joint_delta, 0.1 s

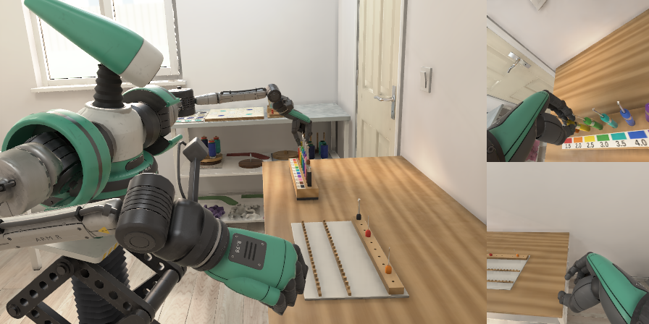R joints -32 87 51 98 117 -57 14, 512 -388 211, 2 60 -80, 100 -3 -1, 13, tips 15 27 124, 15 67 126, 6 44 74, -10 41 66, -21 39 60. L joints 99 102 -87 83 77 -56 16, 425 699 131, -2 5 -100, -85 -53 -1, 3, tips 14 -37 124, 23 -55 125, 5 -56 125, -11 -43 56, -22 -42 51. Torso joints 200. Base. Camera 603 -880 522, -24 93 -28, 97 24 -5

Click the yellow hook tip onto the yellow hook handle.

R500502500501499501502501t500500500i499500500m500500500r500500500l500500500 L495496495494500504499497t501484494i498509496m500510495r500500500l500500500 B500500500
